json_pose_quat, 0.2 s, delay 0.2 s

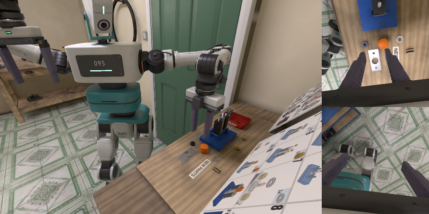R 304 -165 1158, 0 0 -100, 0 -100 0, 128. L 318 427 949, 0 0 -100, 72 70 0, 45. Camera 784 307 1309, -88 -6 -48, -5 100 -2
{"right": {"position": [0.304, -0.165, 1.158], "rotation": [0.001, -1.000, 0.001, 0.001], "gripper": 0.128}, "left": {"position": [0.318, 0.427, 0.949], "rotation": [0.001, -0.390, -0.921, 0.000], "gripper": 0.045}}

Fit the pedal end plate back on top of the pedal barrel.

{"right": {"rotation": [0.002, -1.000, 0.001, 0.001]}, "left": {"position": [0.349, 0.383, 0.888], "rotation": [-0.001, -0.390, -0.921, 0.001]}}
